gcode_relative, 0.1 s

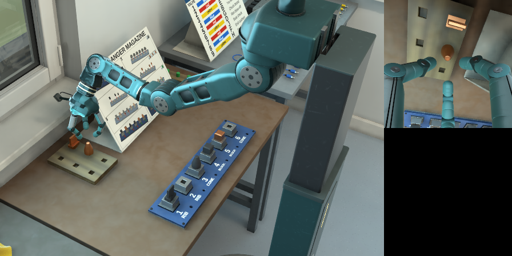R 635 38 117, 0 0 -100, -28 -96 0, 42, tips 0 -29 153, 25 14 153, -25 15 152. Base. Camera -282 1099 1264, 34 -69 -63, -88 -48 5

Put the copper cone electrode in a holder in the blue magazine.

G91 G1 X0.0 Y0.0 Z-9.0 A0.0 B0.0 C0.0 S42.1
